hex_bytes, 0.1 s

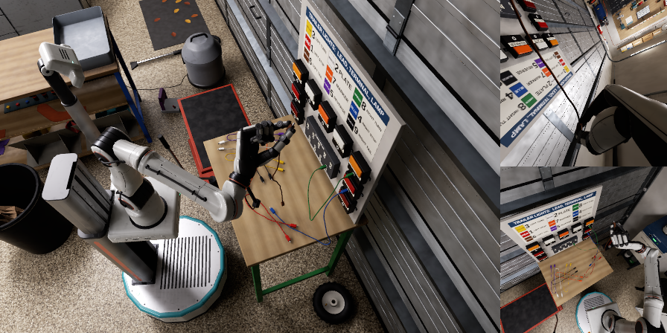R 63 855 663, 86 -42 30, -32 1 95, 0, tips 19 52 175, 23 81 177, 10 64 88, -14 61 79, -31 60 72. Base. Camera 1564, -5 85 53, 100 5 0

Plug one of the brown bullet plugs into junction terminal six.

800800800800800800FFF800800800800800800800800800800800800800800800800800800
